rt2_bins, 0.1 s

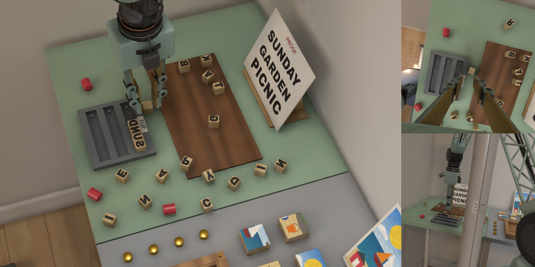R 610 438 76, 0 0 -100, 100 8 0, 34. Camera 397 -495 1274, 20 55 -81, 94 -33 1

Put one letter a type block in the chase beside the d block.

0 152 136 129 128 127 144 206
